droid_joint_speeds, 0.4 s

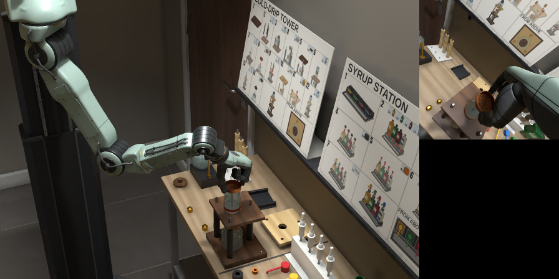R joints -48 23 97 29 -95 -45, 372 494 285, 0 0 -100, -22 98 0, 34, tips 20 20 149, 20 91 150, 8 54 76, -14 52 67. Torso joints 806. Base. Camera 1899 -165 1520, -79 30 -54, 36 93 -1

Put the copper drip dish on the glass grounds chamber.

[0.00, 0.00, 0.00, 0.00, 0.00, 0.00, 0.65, 0.000, -0.024, 0.001, -0.001, 0.024, 0.000, 0.000, 0.000, 0.000, 0.000, 0.000, 0.002, 0.000, 0.000, 0.000, 0.000]
